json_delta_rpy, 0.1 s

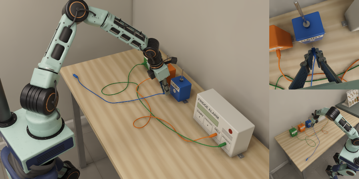R 621 -87 64, 33 -7 -94, -21 -98 0, 12. Base. Camera -298 -935 1052, 51 60 -62, 77 -64 2

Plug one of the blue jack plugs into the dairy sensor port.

{"arm": {"position": {"x": 1.4, "y": -1.6, "z": 0.1}, "grip": 0.00}}
